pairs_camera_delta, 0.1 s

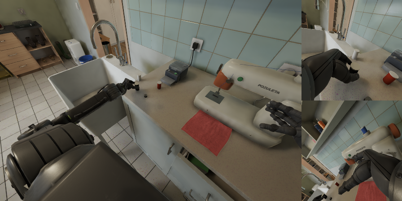R 317 37 299, -69 -42 59, 71 -54 46, 81, tips 13 -10 103, 18 89 104, 3 90 105, -11 90 102, -24 88 86. L -89 -93 699, 74 9 66, 46 65 -61, 14, tips 13 -21 104, 12 -57 105, 6 -37 54, -9 -35 48, -19 -35 44. Camera 500, 0 -68 -74

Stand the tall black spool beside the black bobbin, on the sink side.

R: position x=+0 y=+0 z=+0 | L: position x=+0 y=+5 z=+4 rotation rx=-0.1 ry=-0.4 rz=+0.3 grip=-14 thumb thumb_x=+0 thumb_y=-5 thumb_z=-1 index index_x=+1 index_y=+6 index_z=-1 middle middle_x=+0 middle_y=+0 middle_z=+1 ring ring_x=+0 ring_y=+0 ring_z=+0 little little_x=+1 little_y=+0 little_z=+0
